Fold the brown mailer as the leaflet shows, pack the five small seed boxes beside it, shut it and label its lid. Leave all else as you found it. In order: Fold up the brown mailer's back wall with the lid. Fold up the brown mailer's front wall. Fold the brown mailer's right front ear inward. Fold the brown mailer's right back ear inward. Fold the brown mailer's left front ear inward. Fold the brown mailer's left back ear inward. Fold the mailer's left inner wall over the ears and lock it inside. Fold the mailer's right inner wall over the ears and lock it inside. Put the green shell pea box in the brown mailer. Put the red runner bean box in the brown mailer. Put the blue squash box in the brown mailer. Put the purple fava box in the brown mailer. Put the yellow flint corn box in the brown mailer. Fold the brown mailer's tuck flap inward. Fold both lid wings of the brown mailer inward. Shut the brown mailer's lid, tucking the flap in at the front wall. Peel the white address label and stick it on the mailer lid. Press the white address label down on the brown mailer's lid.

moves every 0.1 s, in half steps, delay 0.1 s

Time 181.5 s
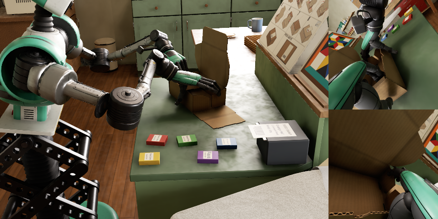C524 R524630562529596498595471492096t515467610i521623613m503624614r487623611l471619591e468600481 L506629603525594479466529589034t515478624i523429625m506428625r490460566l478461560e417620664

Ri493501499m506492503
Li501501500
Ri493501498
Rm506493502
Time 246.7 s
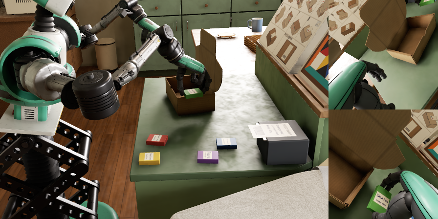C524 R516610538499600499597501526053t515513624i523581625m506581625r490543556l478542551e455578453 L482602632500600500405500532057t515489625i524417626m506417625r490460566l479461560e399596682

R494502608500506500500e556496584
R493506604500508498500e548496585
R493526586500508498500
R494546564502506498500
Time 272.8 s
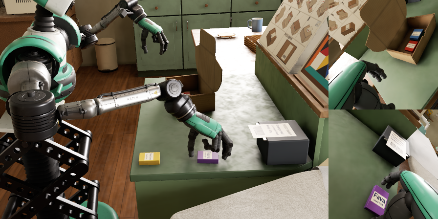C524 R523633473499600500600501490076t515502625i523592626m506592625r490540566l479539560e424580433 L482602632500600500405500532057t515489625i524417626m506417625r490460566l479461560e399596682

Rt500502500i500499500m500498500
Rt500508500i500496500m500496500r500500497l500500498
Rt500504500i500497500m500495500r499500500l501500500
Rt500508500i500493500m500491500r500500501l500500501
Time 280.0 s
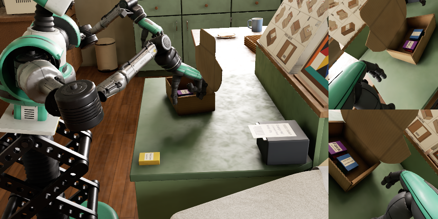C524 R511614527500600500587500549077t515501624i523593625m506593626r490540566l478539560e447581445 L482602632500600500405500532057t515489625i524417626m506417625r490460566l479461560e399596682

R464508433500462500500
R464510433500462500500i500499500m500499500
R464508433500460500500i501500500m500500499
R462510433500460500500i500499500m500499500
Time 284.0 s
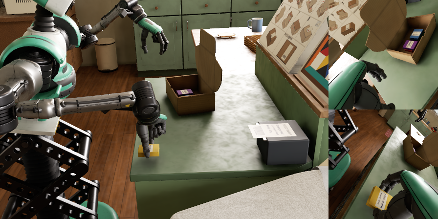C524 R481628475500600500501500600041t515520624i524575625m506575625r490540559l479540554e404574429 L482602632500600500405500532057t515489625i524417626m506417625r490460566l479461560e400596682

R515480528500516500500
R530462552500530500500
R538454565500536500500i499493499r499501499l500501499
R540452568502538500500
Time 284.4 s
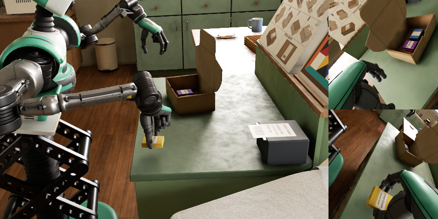C524 R485623482500600500516500599040t515520624i524575625m506575625r491541557l479541552e406575429 L482602632500600500405500532057t515489625i524417626m506417625r490460566l479461560e400596682

R538458567502538498500
R538464567502538498500r500502499
R538476567500538500500
R538484567500538500500
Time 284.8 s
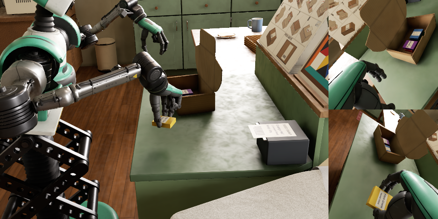C524 R493615496500600500542500591040t515520624i524575625m506575625r490542556l478541551e413576430 L482602632500600500405500532057t515489625i524417626m506417625r490460566l479461560e400596682

R536490567500538500500
R536490567500538498500
R536492567500538500500e564506522
R538494565500538500500
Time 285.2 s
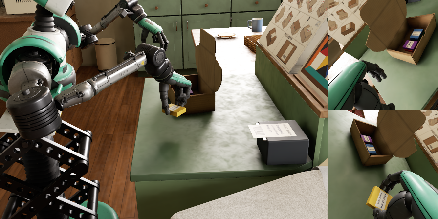C524 R501612510500600500565500576040t515520624i524575625m506575625r490543556l478541551e425579433 L482602632500600500405500532057t515489625i524417626m506417625r490460566l479461560e400596682

R538494565500538500500
R538494565500538500500
R538494565500538498500
R536494567500538498500
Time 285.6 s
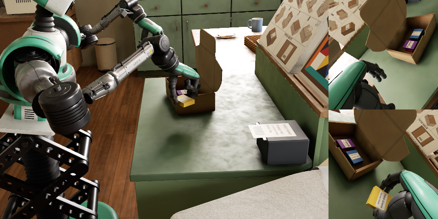C524 R509611524499600500583500555040t515520624i524575625m506575625r490543556l478541551e440580440 L482602632500600500405500532057t515489625i524417626m506417625r490460566l479461560e400596682

R535494573500538500500
R532496583498538500500
R520500595498530500500e574492584
R507502606498520500500
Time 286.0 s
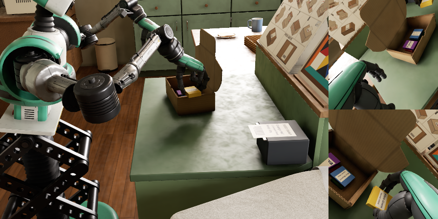C524 R516610540500600500595500531040t515520624i524575625m506575625r490543556l478541551e456580454 L482602632500600500405500532057t515489625i524417626m506417625r490460566l479461560e400596682

R496504608500514500500
R491510604500510500500
R492530580500508500500
R495550552e517514542
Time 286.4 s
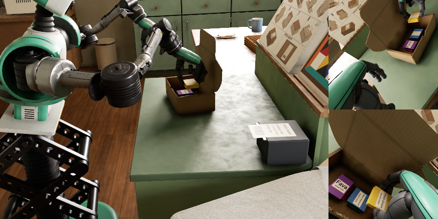C524 R515611562499600500598501522040t515520624i524575625m506575625r490543556l478541551e468580473 L482602632500600500405500532057t515489625i524417626m506417625r490460566l479461560e400596682

R497560524500502498500e506518517
R497556508
R498546500
R500534498
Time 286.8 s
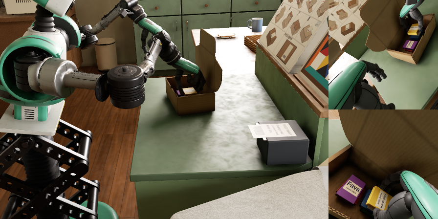C524 R515623566500600500598500520040t515520624i524575625m506575625r490543556l478541551e470583478 L482602632500600500405500532057t515489625i524417626m506417625r490460566l479461560e400596682

R498520500
hold
hold
R500502500
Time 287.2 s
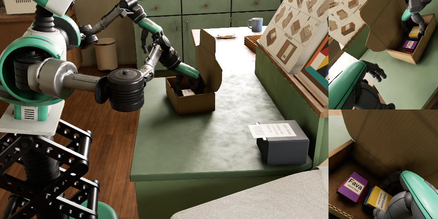C524 R515626566501600500598499520040t515520624i524575625m506575625r490543556l478541551e470585478 L482602632500600500405500532057t515489625i524417626m506417625r490460566l479461560e400596682

Rt501510498i500495499m500495499
Rt500504500i500498500m500498500
Rt500499500i500501500m500501500
Rt500499500i500502500
Rt500499500i500502500m500502500
Rt500498500i500502500m500503500
Rt500497500i500503500m500503500
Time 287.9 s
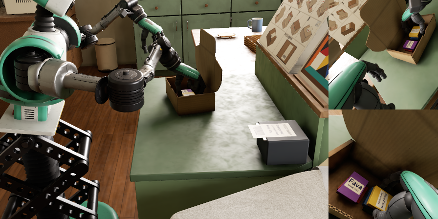C524 R515627566500600500598500520045t515517624i524577625m506577625r490543556l478541551e470586478 L482602632500600500405500532057t515489625i524417626m506417625r490460566l479461560e400596682

Rt500497500i500502500m500501500r500500501l500500501
Rm500501500r500497503
Ri500501500r500498506l501498505
R500494500t500499500r500500504l500499503
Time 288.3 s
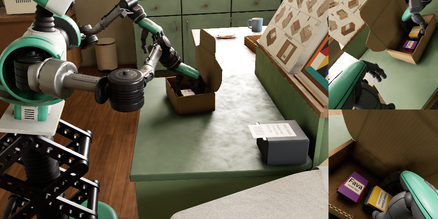C524 R515627566500600500598500520050t515514624i524579625m506580625r490541558l478541552e470586478 L482602632500600500405500532057t515489625i524417626m506417625r490460566l479461560e400596682

R500474500r500500503l501498503
R500450500r500500502l501498503
R500434500r500500502l501499503
R500434500r500500502e503466504
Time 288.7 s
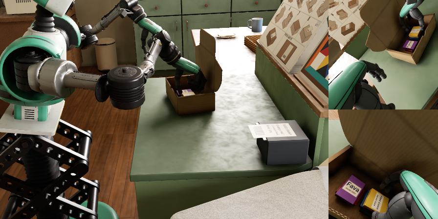C524 R515620566500600500598500520051t515514624i524580625m506580625r490541563l479538557e470584478 L482602632500600500405500532057t515489625i524417626m506417625r490460566l479461560e400596682

R500454500r500500502
Rl500500501
Rr500499502
hold
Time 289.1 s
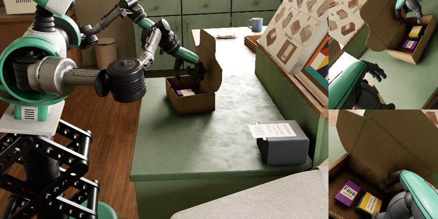C524 R515613567500600500598500520051t515514624i524580625m506580625r490541565l479539559e470579479 L482602632500600500405500532057t515489625i524417626m506417625r490460566l479461560e400596682

R499496492502500500500t500501500
R497482459510496497500i500499500m500499500
R494466423521492493500t500502500i500498500m500498500
R491458400527490491500t500504500r500500499l500501500
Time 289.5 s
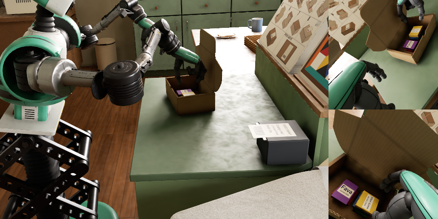C524 R515610562502600505598497522050t515514624i524579625m506579625r490540566l479538559e469579475 L483602632500600499405500532057t515489625i524417626m506417625r490460566l479461560e400596682

R491456398527490491500t500502500i500498500r500501500
R493458400527492491500t500503500m500499500
R492458402527492491500t500507499i499496500m500496500r500500498l500500499e398494402
R493458400527490491500t500501500i499500500m500500501r500499500l500500501e390488413
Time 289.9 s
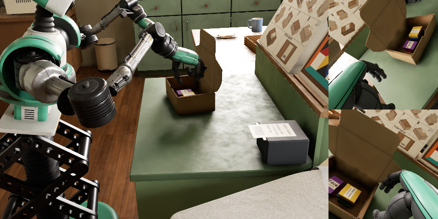C524 R513602541508597525595486526045t515518624i524577625m506578625r490541566l479539559e453582451 L482602632500600500405500532057t515489625i524417626m506417625r490460566l479461560e400596682

R494460406527490493500t500498500i500499500m500499500e396486432
R498476439517494496500i500501500r500500501
R501488478
hold
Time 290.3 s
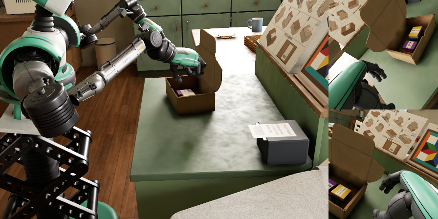C524 R512595526510592539593477529043t515518624i523576625m506576625r490540566l478539560e433579437 L482602632500600500405500532057t515489625i524417626m506417625r490460566l479461560e399596682

hold
hold
R498500498
B501497504
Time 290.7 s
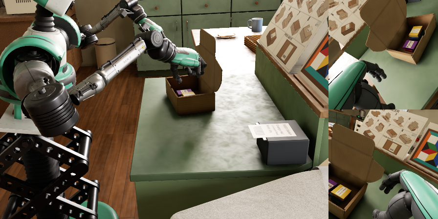C524 R512595527510592539593478529044t515517624i523576625m506576625r490540566l478539560e433579437 L482602632500600500405500532057t515489625i524417626m506417625r490460566l479461560e399596682

B505489516
B509482528
B510482530
B506489518
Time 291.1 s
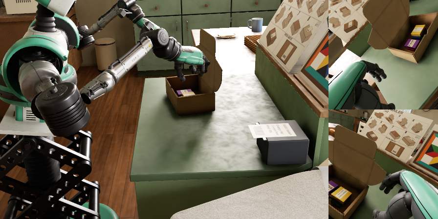C524 R516595530508592539591478534044t515517624i523576625m506576625r490540566l478539560e440579435 L481602633500600500404500527057t515489625i524417626m506417625r490460566l479461560e396596679

hold
hold
hold
hold
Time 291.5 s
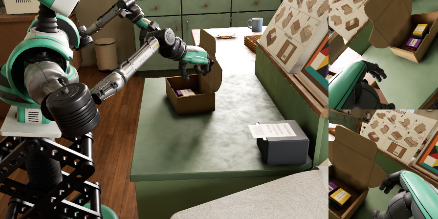C524 R518595531507592539591478536044t515517624i523576625m506576625r490540566l478539560e446579435 L480602634500600500403500525057t515489625i524417626m506417625r490460566l479461560e394596677

hold
R500496498 L500496498
R496478501e500498502 L496480501e498484498
R496460501500500498500e501490506 L496462501500500498500e495466495
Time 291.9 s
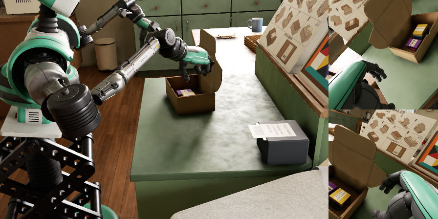C524 R518594530506592539591478536044t515517624i523576625m506576625r490540566l478539560e446579435 L481602633500600500403500525057t515489625i524417626m506417625r490460566l479461560e394596677

R496446499e500482510 L498446500e495454493
R496448499e502480513 L498446498e499454494
R500452500e503484515 L500448500e502456492
R504462501e503486515 L502460500e497460493
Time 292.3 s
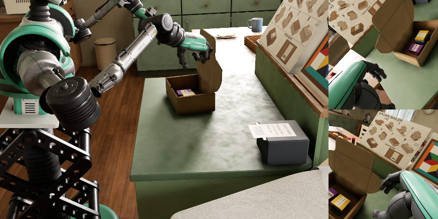C524 R518583530507591540590477536044t515517624i523576625m506576625r490540566l478539560e446576437 L480590633501600500403501525057t515489625i524417626m506417625r490460566l479461560e394588676

R504476501e501492515 L504476501e493466493
R502494500e502508513 L502494500500500502500
hold
R502504502500500502500
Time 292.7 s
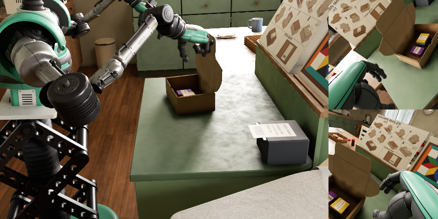C524 R518579531507592540590477536044t515517624i523576625m506576625r490540566l478539560e446575439 L480587633500600500403500525057t515489625i524417626m506417625r490460566l479461560e393581675

hold
R500496500
R497494505499502496500m500501500 L502498500496498499500t500499500m500501500
R498482528493508486500 L515500505486492499500
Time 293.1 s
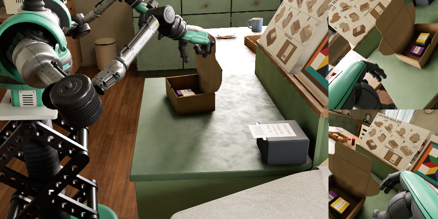C524 R519580531507592539591478536044t515517624i523576625m506576625r490540566l478539560e447576440 L481587633500600500403500525057t515489625i524417626m506417625r490460566l479461560e394581675

R501470555488516477500t500499500 L528504512474486499500
R504462570488520471500 L536506515468484497500t500494500i500503500m500503500r500500499l500500499
R504462572486520469500 L536508515468484497500t500499500i500502500m500502500r500499500l501500500
R502462570486520469500 L534506513468484497500t500495500i500503500m500503500l500500499
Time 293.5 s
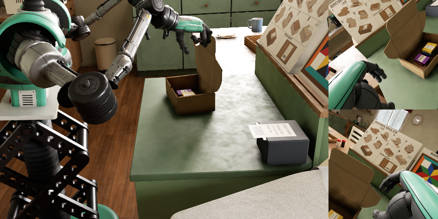C524 R520573541526592531590465528045t515517624i523576625m506577625r490540566l478539560e455578447 L487588635502598481401505515052t515486625i524419626m506419625r490460565l479461559e394584674

R504464570486520469500 L535504509468484497500t500500499i500501500m500501500r500500501l500500501
R513470576488520471500 L535506509468482497500t500501500
R524482582487518473500t500501500 L537506508468482497500t500501500i500501500
R542506582490514480500t500506500i500498500m500498500r500500499l501500499e538494585 L540508504468484497500
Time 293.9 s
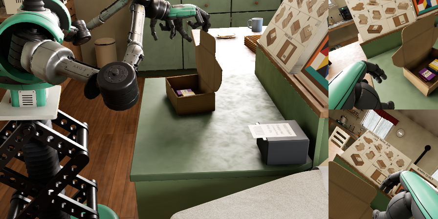C524 R523566556548586517584449519045t515517624i523576625m506577625r490540566l478539560e467578465 L494589636507591459400508501050t515486624i524420626m506421625r490460566l479461560e395588672

R557528573495508487500t500503500r499500500e524500572 L541508498468484497500t500499500m500501500
R555540548t500502500i500499500m500499500e510510543 L544508493468482497500
R541538527t501507499i500496500m500496500r500501498l500500498 L548506487468482497500
R525526509t500503500r500500501l500499500 L548506483468484497500t500494499i500503499m500503499r500500499l500500499
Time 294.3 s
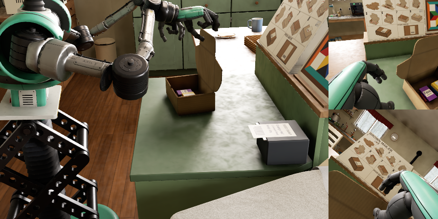C524 R533572569556582511581443517040t515520624i523575625m506575625r490540566l479539559e473577480 L504590635514579440401508487049t515485624i524421626m506421625r490460566l479461560e398594669

R512516502t500503500i501496500m500496500r500500501l500500501 L549508481470484498500t500498500i500502500m500502500
R504508499t499502500i501496500m500496500l500500501 L549508481470482498500t500495500i500503500m500503500
R502504498t500502500i500499500m500499500 L549508481468482497500t500501500i500499500m500499500
Rt501508498i499496499m500496499r500500497l500500498 L549508481468482497500i500501500m501500500r500500501
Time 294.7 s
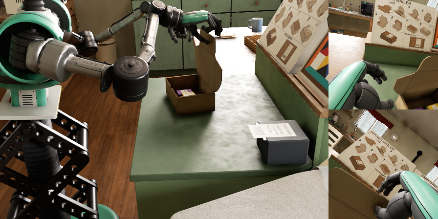C524 R536575570556582511580443517029t515525624i524569625m506569625r490540566l478539560e473579481 L514592631523564426403504474042t515481624i524424625m506424625r490460566l478461559e403600664

R500500500t500503500i500496500m500496500r501500500l501500500 L544508483470484498500m501500500
R500500500r500500501 L527504489482490498500i500501500m500501500
Ri500501501m500500501r500500501
Rt500507499i499498499m500497499r500500498l500500499
